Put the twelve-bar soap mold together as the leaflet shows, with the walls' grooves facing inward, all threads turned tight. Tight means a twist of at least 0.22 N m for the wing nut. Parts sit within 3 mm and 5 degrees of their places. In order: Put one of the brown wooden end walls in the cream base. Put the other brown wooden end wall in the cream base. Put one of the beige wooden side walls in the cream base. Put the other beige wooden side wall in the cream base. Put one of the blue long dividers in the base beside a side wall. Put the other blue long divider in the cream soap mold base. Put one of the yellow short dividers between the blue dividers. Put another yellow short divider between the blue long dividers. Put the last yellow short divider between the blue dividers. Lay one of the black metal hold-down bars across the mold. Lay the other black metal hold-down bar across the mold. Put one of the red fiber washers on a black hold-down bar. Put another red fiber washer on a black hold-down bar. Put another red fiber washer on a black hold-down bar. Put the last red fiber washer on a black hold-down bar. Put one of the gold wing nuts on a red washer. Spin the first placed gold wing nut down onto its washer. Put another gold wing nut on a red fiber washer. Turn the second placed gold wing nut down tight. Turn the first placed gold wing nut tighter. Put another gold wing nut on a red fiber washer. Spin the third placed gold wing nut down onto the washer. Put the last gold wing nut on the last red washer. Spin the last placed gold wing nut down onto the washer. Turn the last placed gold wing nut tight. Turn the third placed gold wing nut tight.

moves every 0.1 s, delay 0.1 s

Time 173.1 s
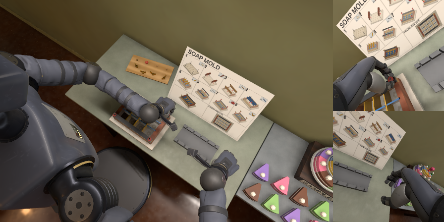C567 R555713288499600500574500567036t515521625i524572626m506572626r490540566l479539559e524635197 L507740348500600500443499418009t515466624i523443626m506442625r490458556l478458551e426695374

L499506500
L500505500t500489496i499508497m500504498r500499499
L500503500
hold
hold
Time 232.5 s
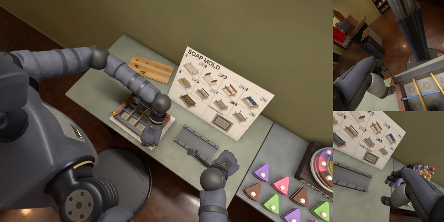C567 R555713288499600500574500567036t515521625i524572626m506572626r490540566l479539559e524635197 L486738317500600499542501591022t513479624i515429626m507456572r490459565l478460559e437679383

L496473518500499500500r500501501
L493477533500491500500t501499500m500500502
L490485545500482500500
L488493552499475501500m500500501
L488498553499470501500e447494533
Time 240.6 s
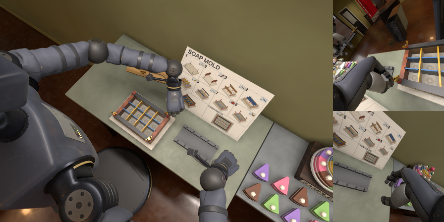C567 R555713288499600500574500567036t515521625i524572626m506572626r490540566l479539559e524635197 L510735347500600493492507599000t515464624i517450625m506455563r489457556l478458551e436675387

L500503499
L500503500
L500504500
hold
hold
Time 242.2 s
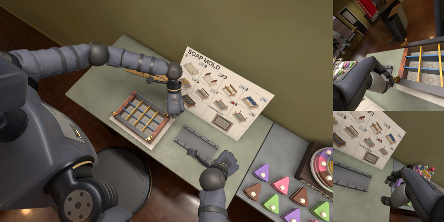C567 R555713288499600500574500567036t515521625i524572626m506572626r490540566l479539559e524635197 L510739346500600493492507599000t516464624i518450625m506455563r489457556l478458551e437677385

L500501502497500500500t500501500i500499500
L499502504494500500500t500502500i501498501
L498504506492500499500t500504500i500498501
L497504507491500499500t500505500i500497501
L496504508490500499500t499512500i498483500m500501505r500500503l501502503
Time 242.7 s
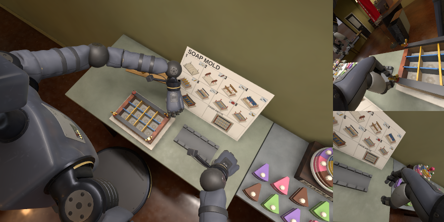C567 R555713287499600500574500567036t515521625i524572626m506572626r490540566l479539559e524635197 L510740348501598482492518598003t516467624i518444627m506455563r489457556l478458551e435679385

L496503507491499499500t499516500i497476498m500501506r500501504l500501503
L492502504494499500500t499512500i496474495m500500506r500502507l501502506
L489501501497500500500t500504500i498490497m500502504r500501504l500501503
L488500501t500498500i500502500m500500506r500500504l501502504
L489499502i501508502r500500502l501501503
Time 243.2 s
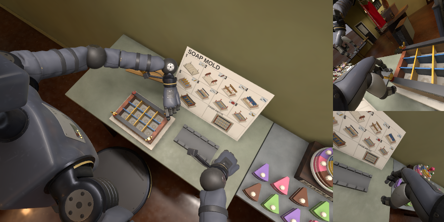C567 R555713288499600500574500567036t515521625i524572626m506572626r490540566l479539559e524635197 L506741349502596473492527596027t515481624i514420624m506457570r490459562l478460556e432681385

L493500502499500500500r500500502
Lr500500502
Lr500500502l500500501
hold
Lr500501501
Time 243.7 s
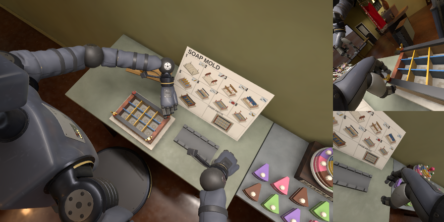C567 R555713288499600500574500567036t515521625i524572626m506572626r490540566l479539559e524635197 L504741350502596472492528596022t515478624i515427626m506456574r490459565l479461559e429682387

L496499503
L493499507
L495500513e498495506
L499500517
L506500517
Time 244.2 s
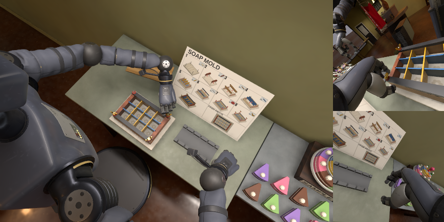C567 R555713288499600500574500567036t515521625i524572626m506572626r490540566l479539559e524635197 L502740355502596472492528596023t515478624i515424626m506456574r490460566l478461560e428681389

L513500513i500504499
L518500506i499505499
L519500500501500500500i499506499
L518500493
L514500485i498501500
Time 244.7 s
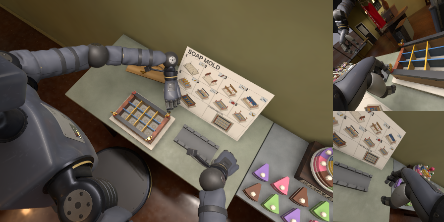C567 R555713288499600500574500567036t515521625i524572626m506572626r490540566l479539559e524635197 L509741357502596472492528596020t515478624i516431625m506456574r490460566l478461560e437678383

L505500481i498498500
L496500480
L488500485i499495501
L483500491i499494501
L481501499
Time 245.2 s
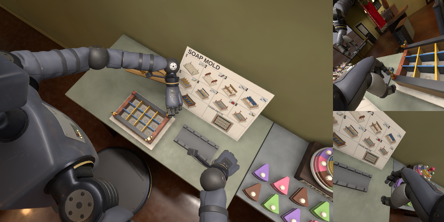C567 R555713288499600500574501567036t515521625i524572626m506572626r490540566l479539559e524635197 L508741350502596473492527596020t515478624i514431625m506456574r490460566l478461560e435680384

L482501506i500496500
L488500513e489498511
L494500517
L503499518i501503500
L510500516i501505500
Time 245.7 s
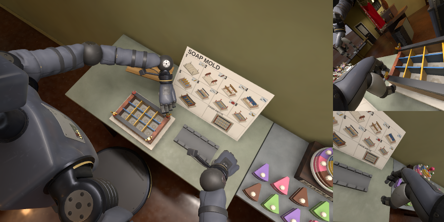C567 R555713287499600500574500567036t515521625i524572626m506572626r490540566l479539559e524635197 L502741354502596472492528596024t515478624i514422626m506456574r490460566l478461560e428681389

L516500510i501507500
L519499503i500508499
L521499496i499508499
L519500489i499505499
L510500483i498500500
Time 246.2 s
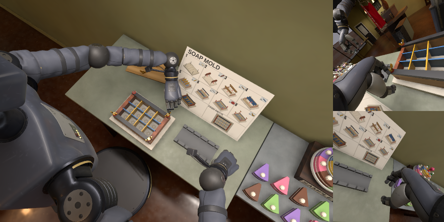C567 R555713288499600500574500567036t515521625i524572626m506572626r490540566l479539559e524635197 L509741357502596472493528596020t515478624i517432625m506456574r490460566l478461560e436678384

L500500480i498497500
L491500483i498495501
L485500488i498494501
L482501495i499493501
L482501502e482503513
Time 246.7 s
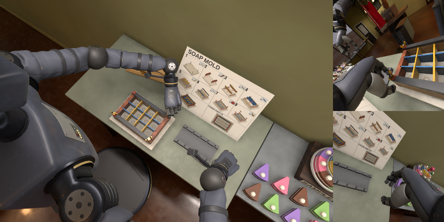C567 R555713288499600500574500567036t515521625i524572626m506572626r490540566l479539559e524635197 L506741350502596473492527596021t515478624i514429625m506456574r490460566l478461560e432682386

L485500510i500497500e487499512
L490500516e492498508
L498500517e502497503
L506500517i501504500
L514500512i501506500
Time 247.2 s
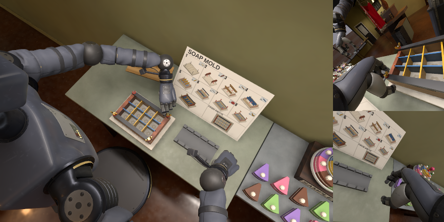C567 R555713287499600500574500567036t515521625i524572626m506572626r490540566l479539559e524635197 L503741355502596472492528596025t515478624i514421626m506456574r490460566l478461560e428681389

L518499506i501508499
L521500499i499509499
L521500492
L515500486i498503500
L505500481i498499500
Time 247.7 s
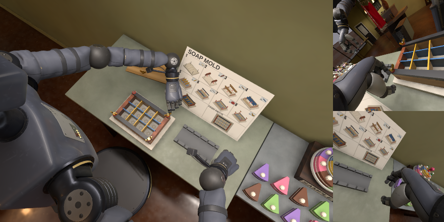C567 R555713288499600500574500567036t515521625i524572626m506572626r490540566l479539559e524635197 L510741356502596472492528596019t515478624i516433625m506456574r490460566l478461560e438678383

L494500481i498497500
L487500485i498495500
L483500492i499494501
L482500499i499494501
L484500508i500495501
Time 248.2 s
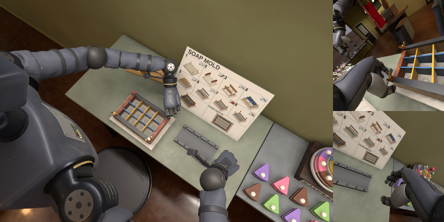C567 R555713288499600500574500567036t515521625i524572626m506572626r490540566l479539559e524635197 L506741350502596473492527596021t515478624i514429625m506456574r490460566l478461560e433681385

L489500512i500498500
L495500505
L500499495i501503500e502498501
L502498494i501505500
hold
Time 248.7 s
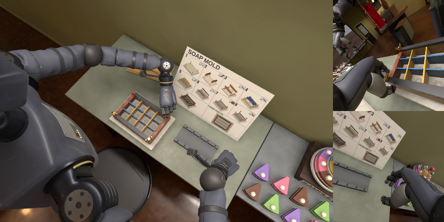C567 R555713288499600500574500567036t515521625i524572626m506572626r490540566l479539559e524635197 L503741351502596473492528596023t515478624i514425626m506456574r490460566l478461560e428682388

hold
hold
L500499500i500502500
L500497500t500496499i501506499r500500499
L500491500t500498500i500502500r501500500
L500486501501499500500t500499500
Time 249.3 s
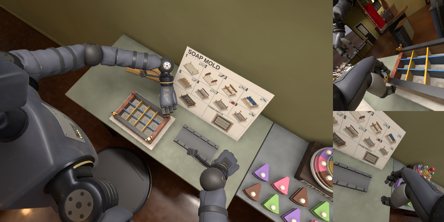C567 R555713288499600500574500567036t515521625i524572626m506572626r490540566l479539559e524635197 L503740351502596472492528596021t515478624i515429626m506456574r490460566l478461559e429681388

L498483504501494500500
L494483509501488500500
L489486516501478501500r499500500
L487489523502470501500
L484494527502465501500e444496525
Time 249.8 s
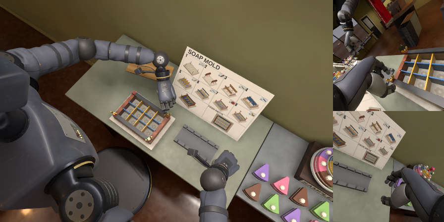C567 R556713288499600500574500567036t515521625i524572626m506572626r490540566l479539559e524635197 L501732354506597475475525593019t515477624i515429626m506456574r491460566l479461559e419680396

L483497529502463501500
L482501531502462501500
L483503531502462502500
L483504531501463502500
L484504531501463502500
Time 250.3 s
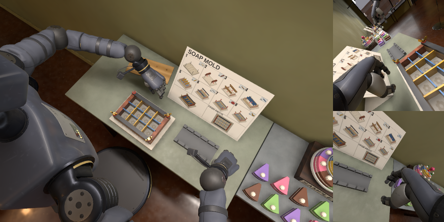C567 R555713288499600500574500567036t515521625i524572626m506572626r490540566l479539559e524635197 L493732371516598488421520558019t515477624i515429626m506456574r490460566l478461560e391677406

L484506532501463503500
L484506533501462503500
L484507534501462503500
L484508534500462502500
L484510534500462502500
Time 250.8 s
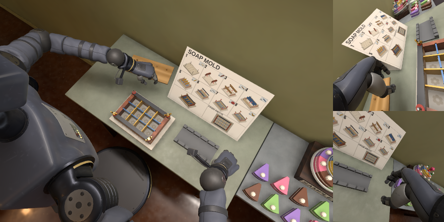C567 R555713288499600500574500567036t515521625i524572626m506572626r490540566l479539559e524635197 L484734388515599500401515495019t515477624i515429626m506456574r490460566l478461560e374681402

L484511534500462503500
L485512533499462503500
L485513532499462503500
L485515531499462503500
L486515529498463503500e517517485
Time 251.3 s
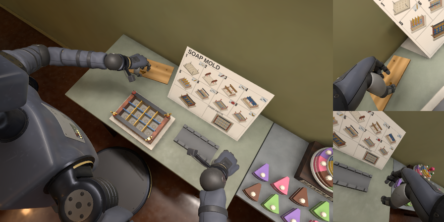C567 R555713288499600500574500567036t515521625i524572626m506572626r490540566l479539559e524635197 L475740406509599507426511433019t515477624i515429626m506456574r490460566l478461560e371692392

L489515523498468503500
L492515517498475502500
L495514510499484502500
L497511505500493501500
L498506502
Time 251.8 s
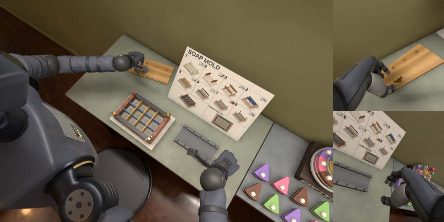C567 R555713288499600500574500567036t515521625i524572626m506572626r490540566l479539559e524635197 L469747417502600506468507406019t515477624i515429626m506456574r490460566l478461560e379699385

L499503500500499500500
hold
hold
L500502500t500496500i500506500
L500504501500501500500i500507500
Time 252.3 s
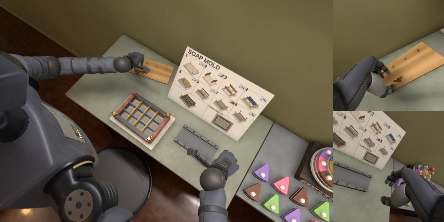C567 R555713288499600500574500567036t515521625i524572626m506572626r490540566l479539559e524635197 L469749417502600507470507405019t515477624i515429626m506456574r490460566l478461560e379699385

L500509501500502500500t500496500i500507499
L500512501500503500500t500496500i501507499
L499513501t500496500i501506500
L499511501500502500500t500496500
L500508501t500496500i500504500
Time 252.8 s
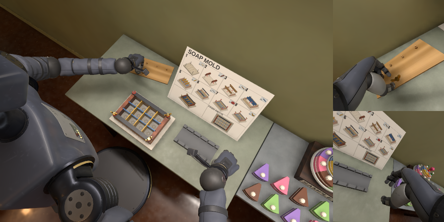C567 R555713288499600500574500567036t515521625i524572626m506572626r490540566l479539559e524635197 L469754418502600506467507406008t515470624i516440626m506456574r490460566l478461560e379700384

L500506501t499496500i500506500
Lt499496500
Lt500496500i501505500
Lt500496500i501505499
Lt500496500
